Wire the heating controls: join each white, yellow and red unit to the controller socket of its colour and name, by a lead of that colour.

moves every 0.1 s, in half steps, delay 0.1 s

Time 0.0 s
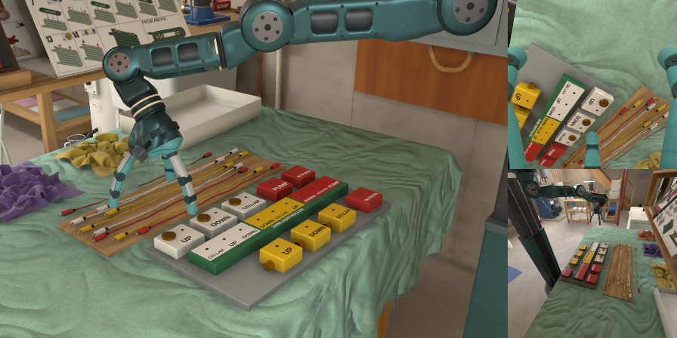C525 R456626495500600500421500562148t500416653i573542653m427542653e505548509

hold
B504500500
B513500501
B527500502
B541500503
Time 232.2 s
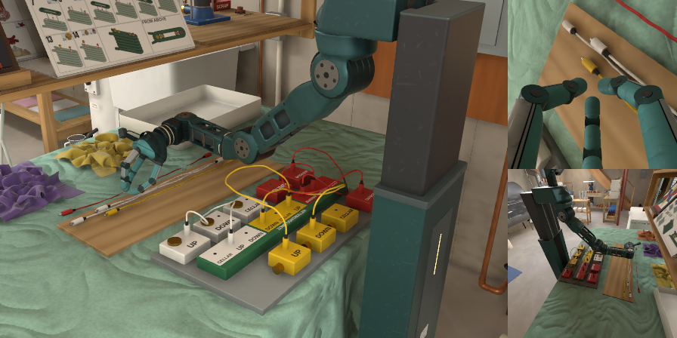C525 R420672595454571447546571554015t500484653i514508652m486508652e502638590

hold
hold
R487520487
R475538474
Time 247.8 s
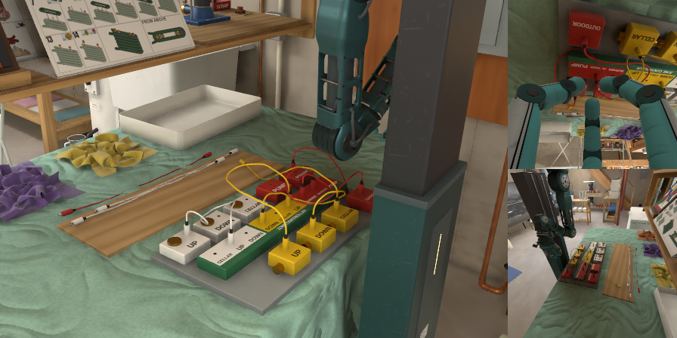C525 R580630596462591519419477446018t500483652i515509653m485509653e546616545

R407482573531520539500
R411482568529520543500
R419482559526522549500
R433484548523524551500
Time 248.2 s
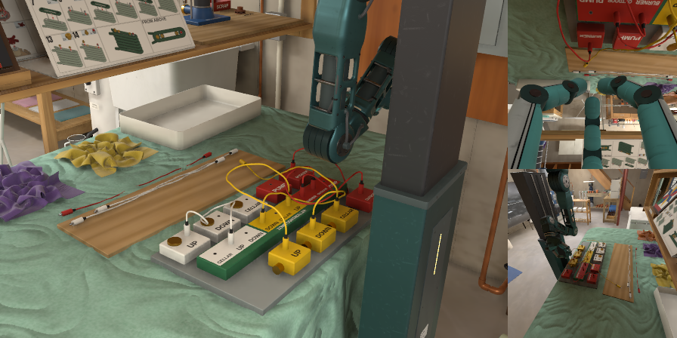C525 R561626611443571542420465452016t500484652i514508653m486508652e540615539

R444488539517526553500
R452490533511524553500
R457492526507522553500
R463494521504522553500
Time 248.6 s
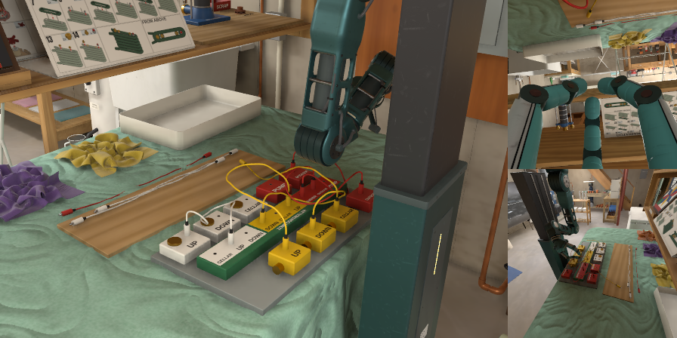C525 R548622620430538561432438461016t500484652i514508653m486508652e535614533

R468498518502522554500
R471500515499522554500
R473500514495520555500
R476502511495518555500
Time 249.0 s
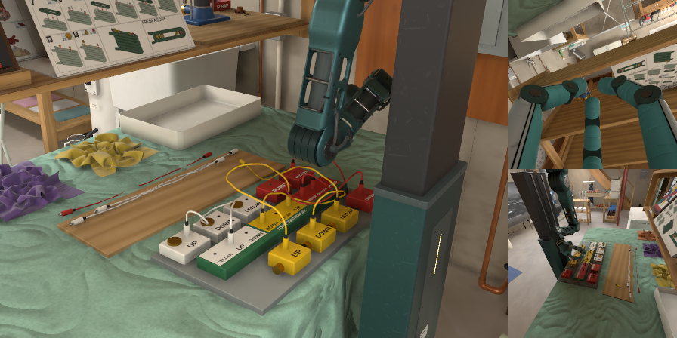C525 R542621624431513571453418469016t500484652i514508653m486508652e531612528

R476504511495516555500
R477504510492516555500
R477506510489514554500
R477508510488512556500
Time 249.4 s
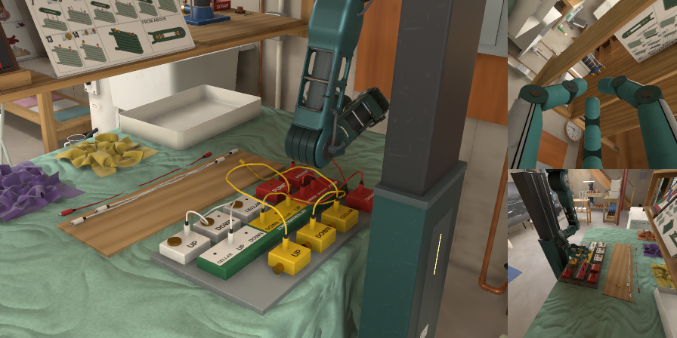C525 R537621627441488580490403478016t500484652i514508653m486508652e530611524

R477510510488510556500
R479512512485510555500
R479514512484508554500
R479516512482508555500
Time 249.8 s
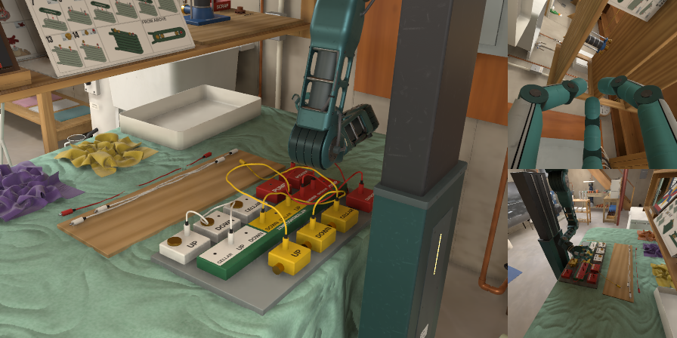C525 R534623629453476585524404486016t500484652i514508653m486508652e533611521

R479518512481506553500
R479520512478506553500
R479518512478504553500
R479520512475504553500
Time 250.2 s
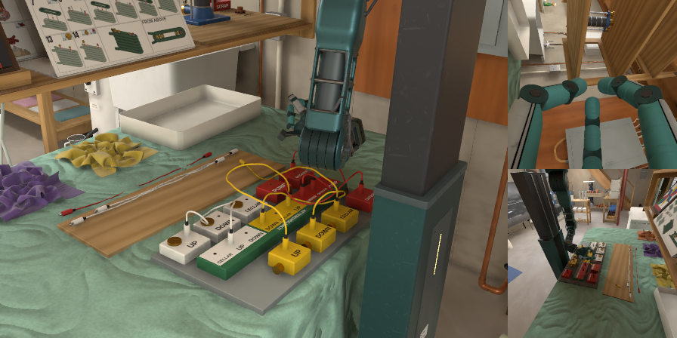C525 R529627632469473591563422498016t500484652i514508653m486508652e538611519

R478522515474504551500
R478524515473504550500
R477524516473504550500
R477524516470504549500
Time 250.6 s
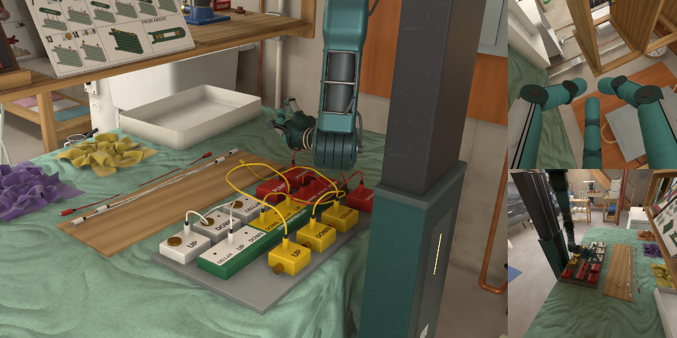C525 R525631635480480596584447507016t500484652i514508653m486508652e544611519

R477526516467502549500
R477528516469502548500
R475528517469504548500
R476528519466506547500
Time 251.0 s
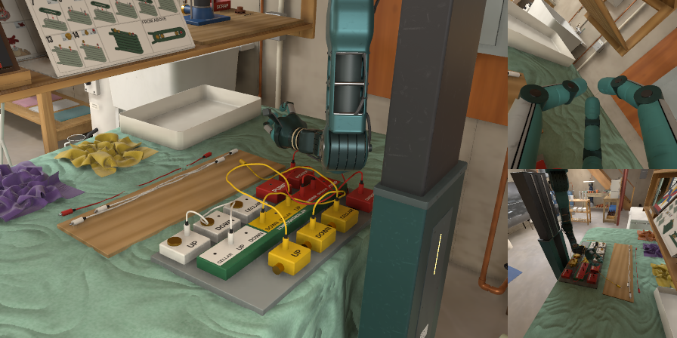C525 R521637638487496599598482512016t500484652i514508653m486508652e548612523

R476528519465506546500
R475530517465506546500
R476530519465506546500
R478532517464508544500
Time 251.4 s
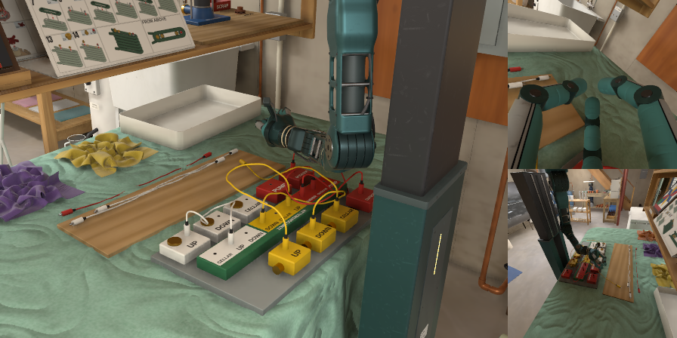C525 R516644642489517598598518508016t500484652i514508653m486508652e551614527

R478530517464508544500
R478532517464510544500
R476532519464510544500
R478534517462512543500
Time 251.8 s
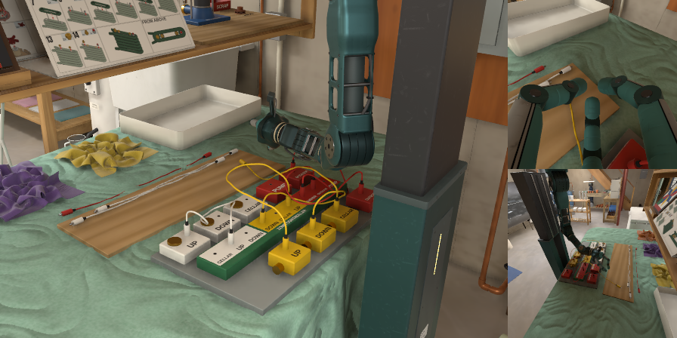C525 R511651646486538591587549493016t500484652i514508653m486508652e551615533

R479534519464512541500
R481534518464514541500
R481534518464514541500
R482536516461516541500
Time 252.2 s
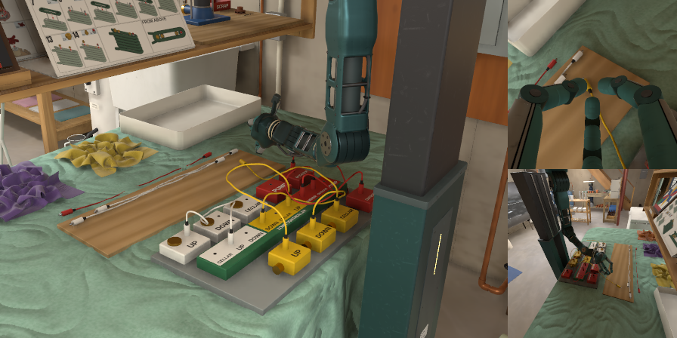C525 R506659649479556580567568470016t500484652i514508653m486508652e549615540

R485538517461516541500
R488536514463518540500
R493534513466518537500
R496522508477512523500
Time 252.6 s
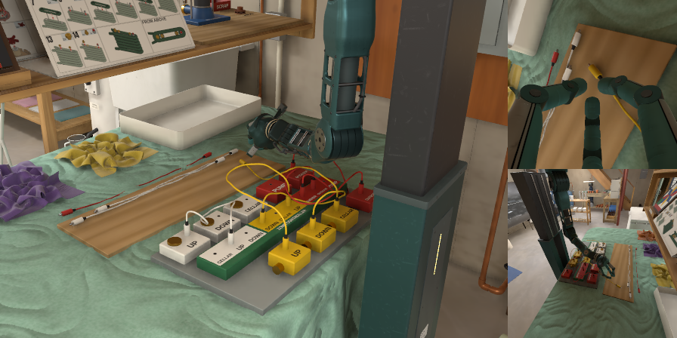C525 R503667652470568566540572444016t500484652i514508653m486508652e547616547

R498508504
hold
R499500498500500500500
hold
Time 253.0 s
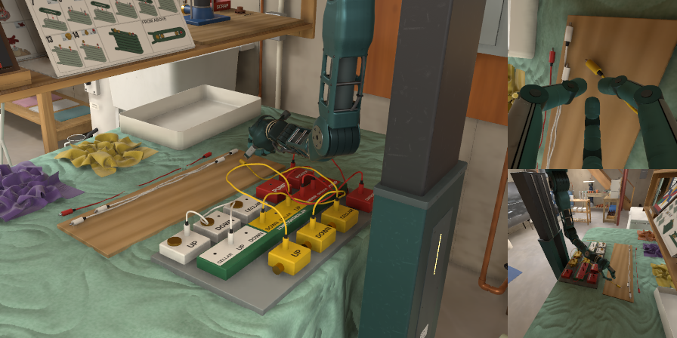C525 R503669653467571563533571438016t500484652i514508653m486508652e546616548

hold
hold
R500506500e500506500
R500514500e500514500
R500516500e500518500
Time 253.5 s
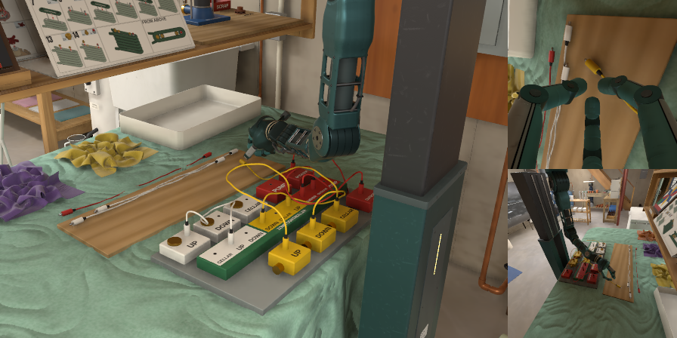C525 R503671653467571563533571438016t500484652i514508653m486508652e546617548

hold
hold
hold
hold
R492520516500498500500
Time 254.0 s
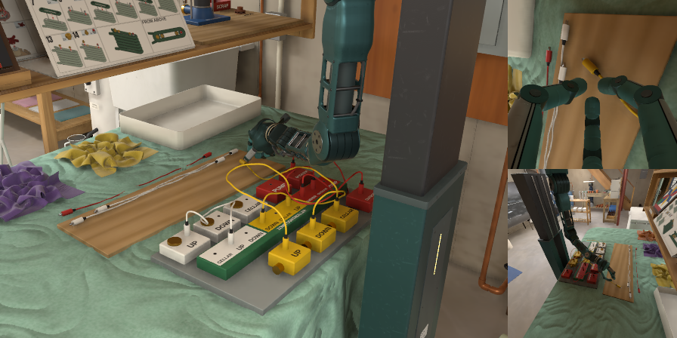C525 R503672653467571563533571438016t500484652i514508653m486508652e546618548

R485540532
R481544541500498500500
R482538535
R484530525500498500500
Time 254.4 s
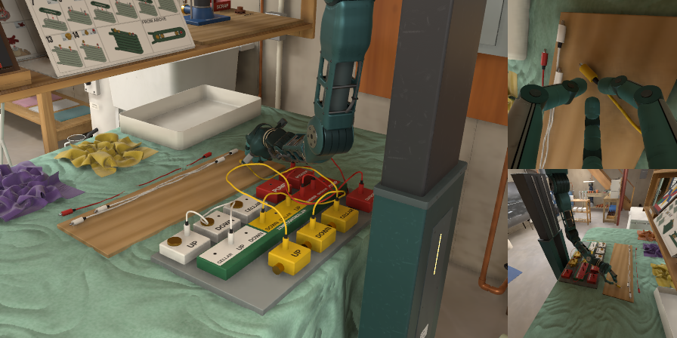C525 R500679659466571562534571438016t500484652i514508653m486508652e543617559

R490524516
R495514507
hold
R500504500
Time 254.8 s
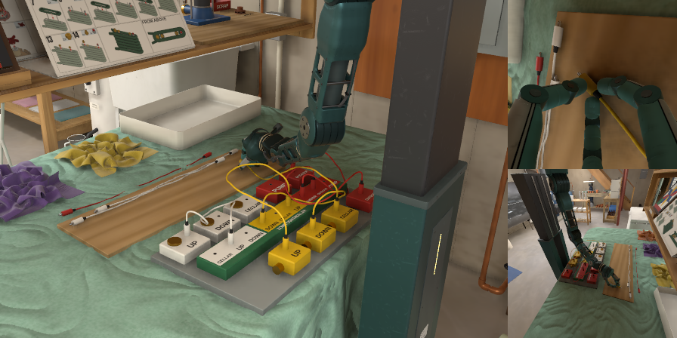C525 R498682662466570562534571439015t500484652i513508652m486508652e541616565

hold
Rt500493500i490494498m510494498
Ri481489488m518489488
Ri483490489m517490489
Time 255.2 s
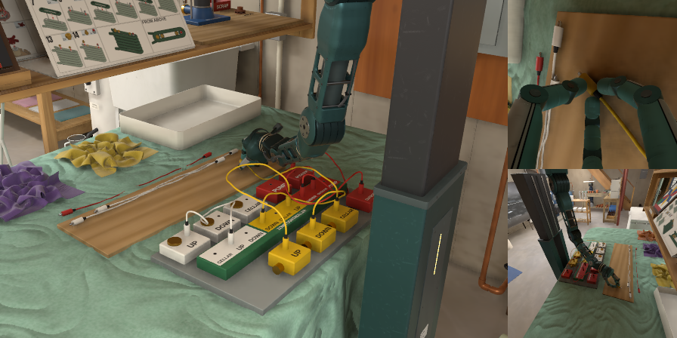C525 R498683662466570562534571438012t500479652i509505652m491505652e541616565

Ri487494490m513493490
Rt500499500i489495492m512494492
Ri489495493m512494492
Ri489494493m512494492
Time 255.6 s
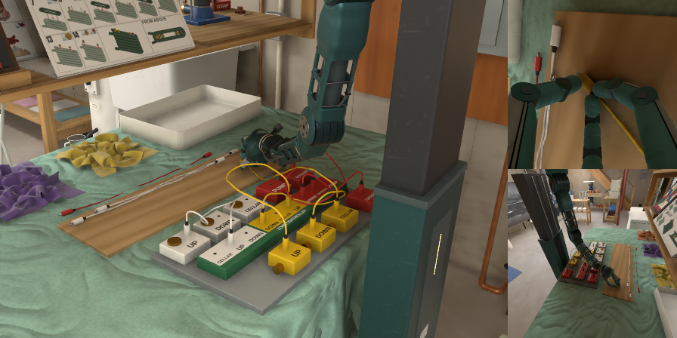C525 R498683662466571562534571438012t500477652i509505650m491505650e541616565

hold
hold
hold
R500480497500498500500
R502460496500496500500
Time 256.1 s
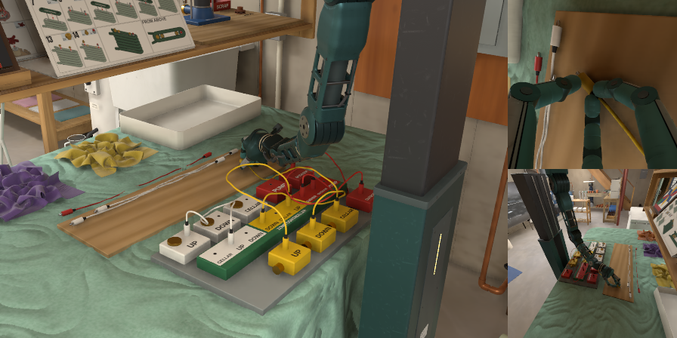C525 R498680662465571562535571439013t500477652i509505650m491505650e541616564

R505454493500494500500
R507456492500494500500
R507460489500492500500
R510462487500490500500
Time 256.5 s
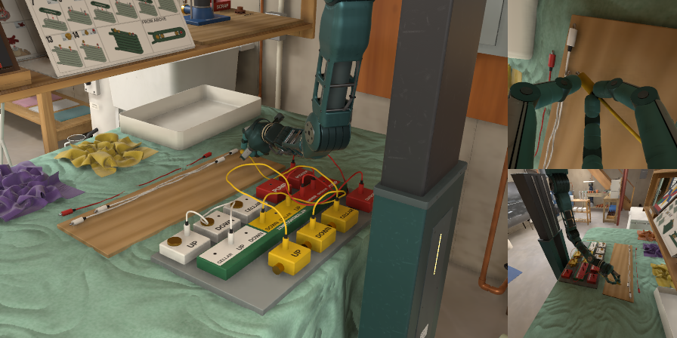C525 R499672660463571560538571440013t500477652i509505650m491505650e544618557

R515462480500488500500
R517464474500486500500
R514478479
hold
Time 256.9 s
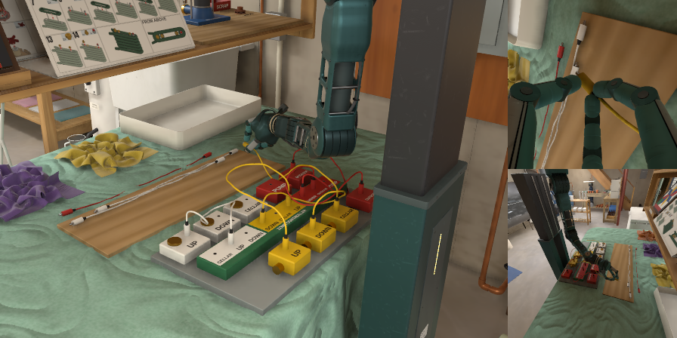C525 R502666656458571557542571443013t500477652i509505650m491505650e546618551

hold
hold
hold
hold
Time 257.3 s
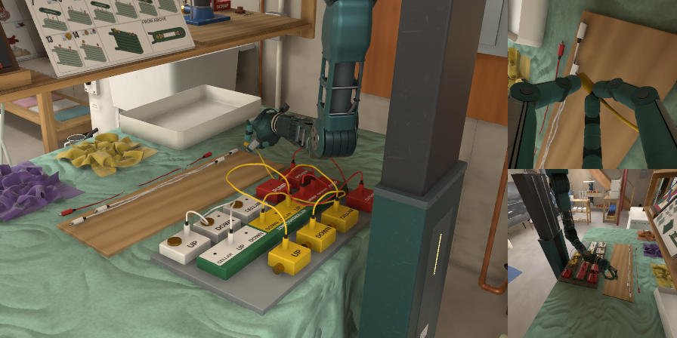C525 R502666656458571557542571443013t500477652i509505650m491505650e546618551

R500496497
R499490498e500492500
R500492500e500490503
R500496500500498500500
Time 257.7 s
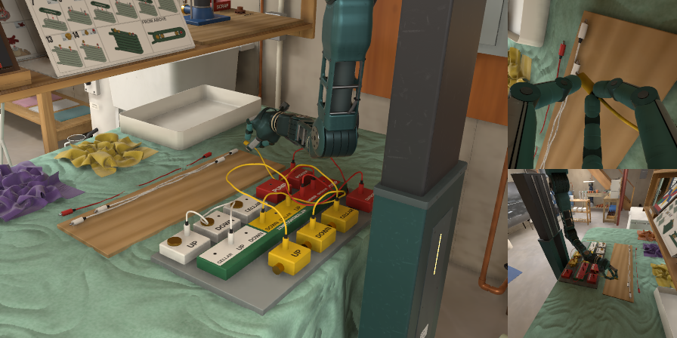C525 R502664656458571557543571444013t500477652i509505650m491505650e546617551

hold
R500500500
hold
hold
R502482480502494499500
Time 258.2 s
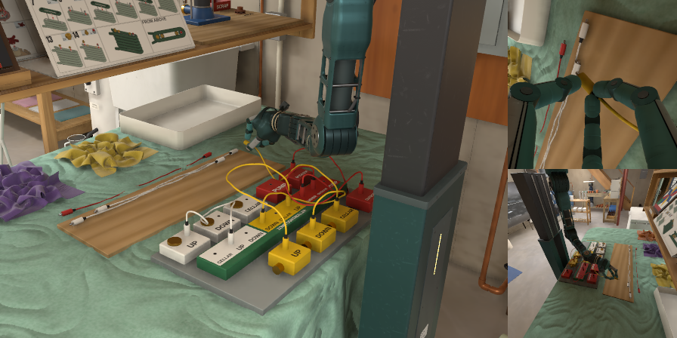C525 R502664656458571557543571444013t500477652i509505650m491505650e546617551

R506458449506482495500
R511442417505474491500
R514440395500470484500
R515440384496468475500
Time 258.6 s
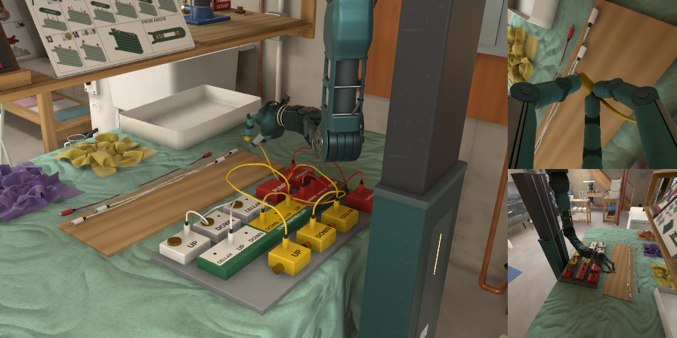C525 R504654640454572551556569454013t500477652i509505650m491505650e548616538

R514442382491468469500
R513446385486468463500
R513450388481470456500
R514460392476472453500
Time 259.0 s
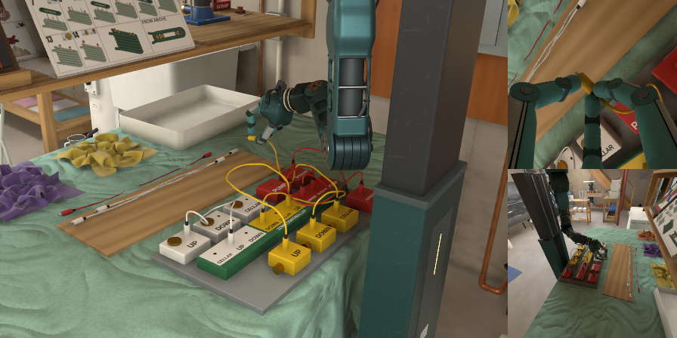C525 R507643616465587535580547464013t500477652i509505650m491505650e550614525

R511470394471474454500
R507488400468476454500
R501506402468480454500
R496526408467482452500
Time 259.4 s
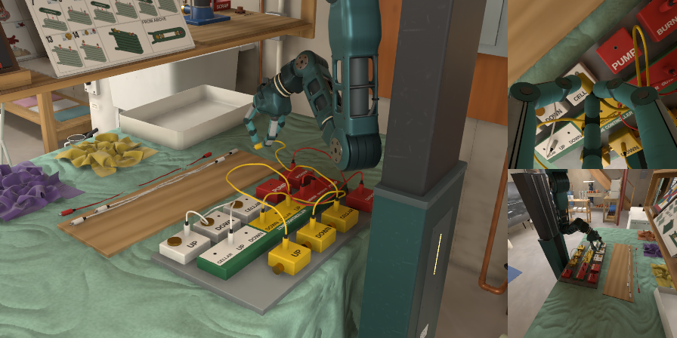C525 R510641591497600509596506473013t500477652i509505650m491505650e555615528

R492542419469484451500
R489554432473486450500
R488560443476488447500
R488562456482490445500
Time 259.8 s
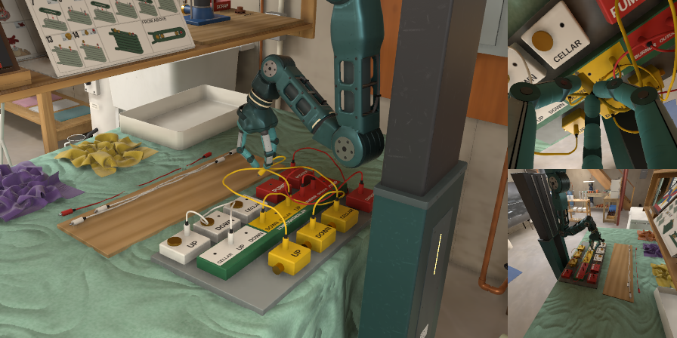C525 R509651578528596493594471483013t500477652i509505650m491505650e555616539

R490558467487492444500
R491554476491494443500
R493550485495496443500
R501538492499498457500
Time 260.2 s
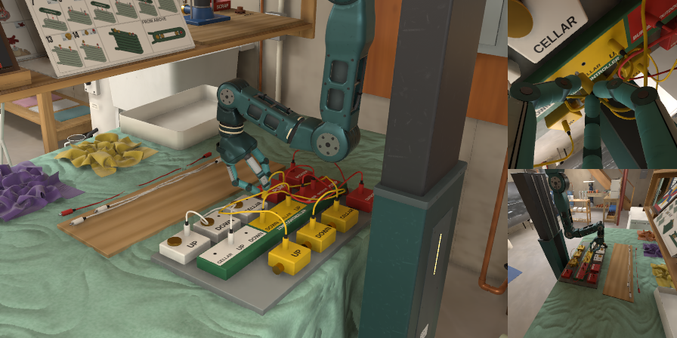C525 R508662573565575489574434490013t500477652i509505650m491505650e542617548

R515522496
R528510496500500497500
R532502495
R525500496
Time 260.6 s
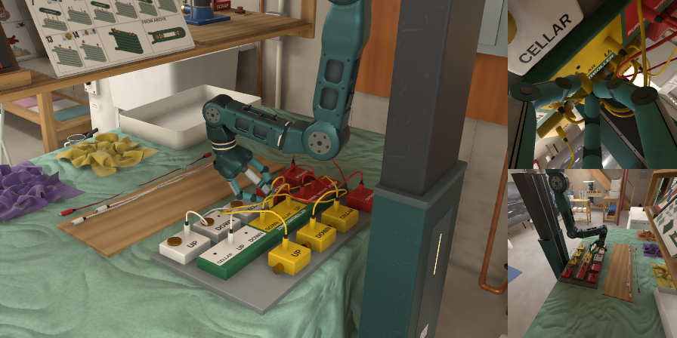C525 R514664572572569490568428490013t500477652i509505650m491505650e543617548

R512500498
hold
hold
hold
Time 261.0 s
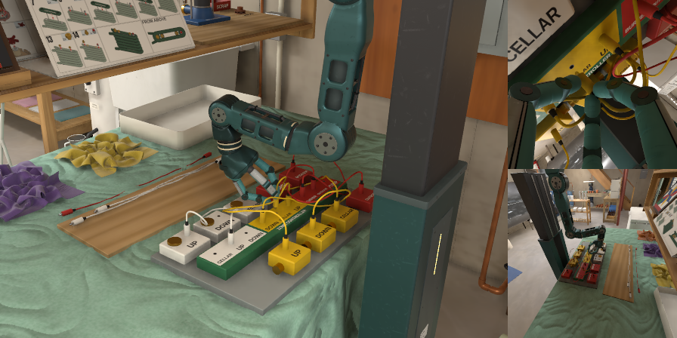C525 R514665572572569490568428490013t500477652i509505650m491505650e544617547

hold
R500506503
R498512504
R503514500
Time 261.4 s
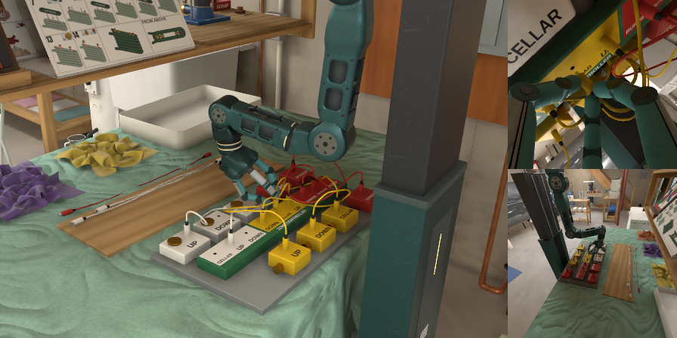C525 R514666572572569490568428490013t500477652i509505650m491505650e544617548

R506514495
R506514495
R503512498
R503514500
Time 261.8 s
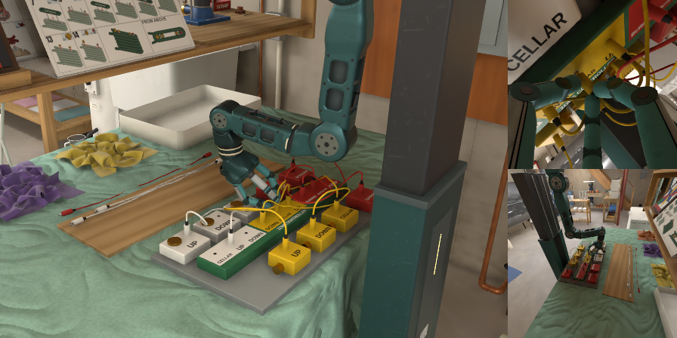C525 R515668571572569490568428490013t500477652i509505650m491505650e545617547

R501518502
R501520502
R503520500
R503518500
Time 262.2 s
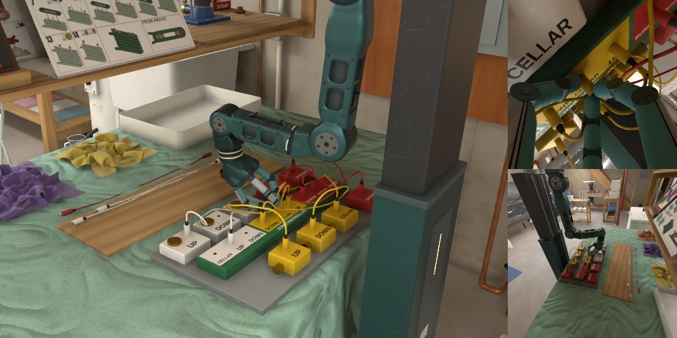C525 R515670572572569490568427490013t500477652i509505649m491505649e545617547

R504516499
hold
hold
R503504500
R502496499
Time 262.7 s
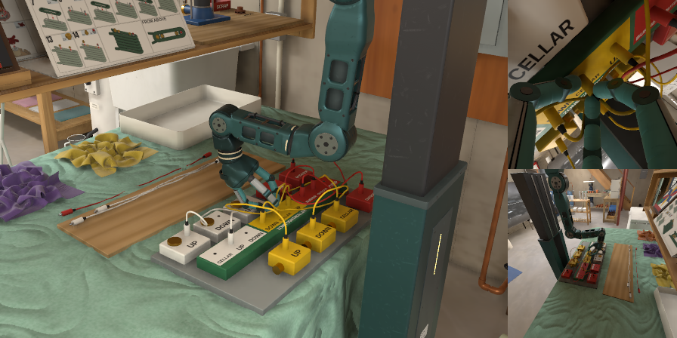C525 R515670572572569490568427490013t500477652i509505649m491505649e545617547

R502496499
hold
hold
hold
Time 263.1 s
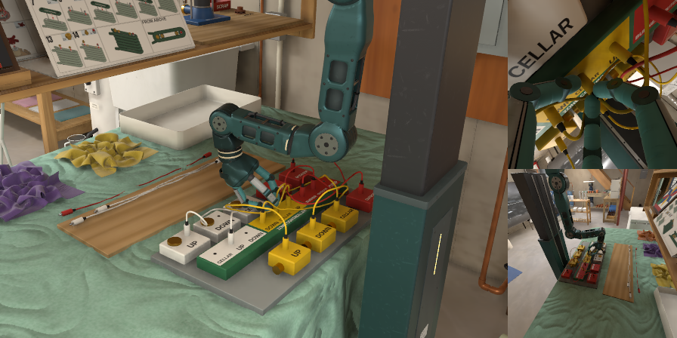C525 R515670572572569490568428490013t500477652i509505650m491505649e545617547

R501502502t500503500i505503503m494503503
R501504502t500502499i503502502m496502502
Rt500505498i498499500m501499500
R497498500t500503500i505503502m495503502
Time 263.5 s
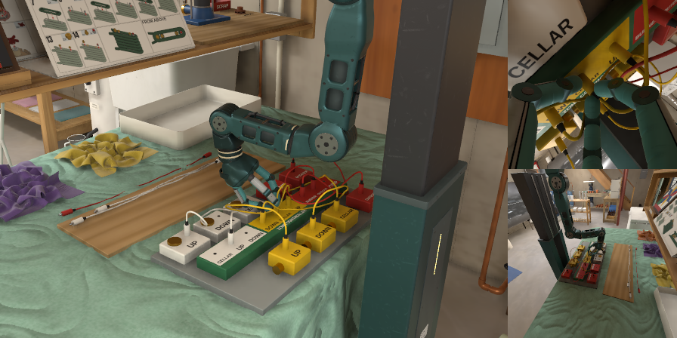C525 R515670572572569490568428490015t500479652i511507651m488507651e545617547

R478474502504496502500i506504502m494503503
R458444505508490507500i507504502m493504503
R454424503517476512500i503502501
R463416499526464517500m499501500
